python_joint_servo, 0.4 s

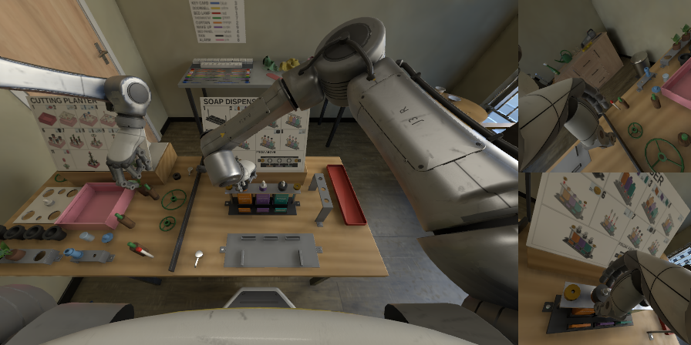R joints 105 14 -107 97 -111 78 -45, 522 62 151, 0 0 -100, 91 -42 0, 40, tips 14 22 134, 25 79 135, 6 79 135, -11 44 71. L joints 105 72 -124 97 -57 93 14, 466 370 272, 0 -1 -100, 97 -22 0, 50, tips 13 -17 134, 25 -84 136, 6 -84 135, -11 -43 71. Torso joints 791. Base. Head 0 50. Camera 134 3 685, 64 0 -77, 0 -100 0
right.servo_j([1.824, 0.246, -1.863, 1.685, -1.941, 1.356, -0.790])
right.gripper.move(0.040)
right.move_thumb(0.014, 0.022, 0.134)
right.move_index(0.025, 0.079, 0.135)
right.move_middle(0.006, 0.079, 0.135)
right.move_ring(-0.011, 0.044, 0.071)
left.servo_j([1.825, 1.265, -2.163, 1.685, -1.001, 1.631, 0.251])
left.gripper.move(0.050)
left.move_thumb(0.013, -0.017, 0.134)
left.move_index(0.025, -0.084, 0.136)
left.move_middle(0.006, -0.084, 0.135)
left.move_ring(-0.011, -0.043, 0.071)
torso.move(0.791)
base.move(0.000, 0.000, 0.000)
head.move(0.001, 0.874)

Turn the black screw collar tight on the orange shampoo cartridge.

right.servo_j([1.818, 0.234, -1.858, 1.662, -1.914, 1.382, -0.764])
right.gripper.move(0.030)
right.move_thumb(0.015, 0.027, 0.134)
right.move_index(0.025, 0.072, 0.135)
right.move_middle(0.006, 0.074, 0.135)
left.gripper.move(0.051)
left.move_thumb(0.013, -0.017, 0.133)
left.move_index(0.026, -0.084, 0.136)
left.move_ring(-0.011, -0.043, 0.070)
head.move(0.002, 0.873)
